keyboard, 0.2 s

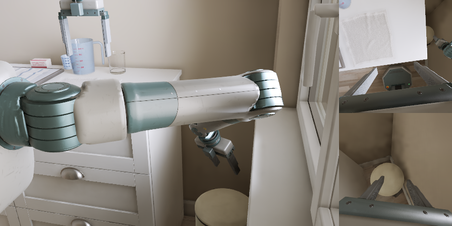R 182 693 1058, 37 87 34, 71 -3 -70, 79. L -278 254 1093, 0 100 0, 97 0 -26, 128. Camera 1292, -2 40 91, 100 4 0

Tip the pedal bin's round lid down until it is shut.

R> a3 r21 s12
